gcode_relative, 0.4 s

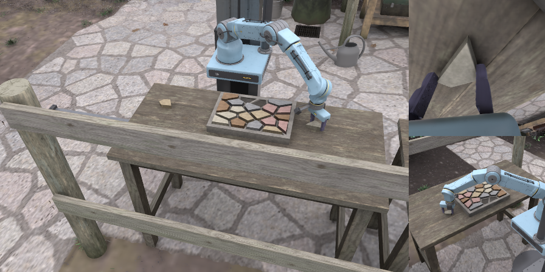R 492 520 25, 0 0 -100, -69 -72 0, 58. Base. Camera 1856 490 1184, -68 -26 -69, -31 95 -6

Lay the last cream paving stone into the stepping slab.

G91 G1 X-5.6 Y-38.4 Z52.5 A0.0 B-0.4 C-21.2 S49.1
